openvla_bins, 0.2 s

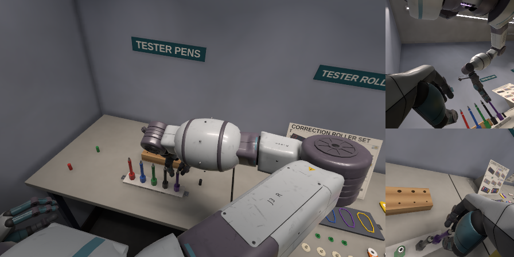R -66 178 778, -17 82 54, 82 -19 54, 24, tips 21 36 153, 33 80 155, 9 80 154. L -470 280 616, 71 -12 69, -28 86 43, 30, tips 22 -33 154, 30 -83 155, 6 -84 154. Base. Camera 1598, 8 -80 -60

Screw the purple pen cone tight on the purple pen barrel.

128 128 128 128 128 128 49 128 129 128 128 128 128 128 128 128 128 128 128 128 128 128 64 128 128 128 128 128 128 128 128 128 128 128 128
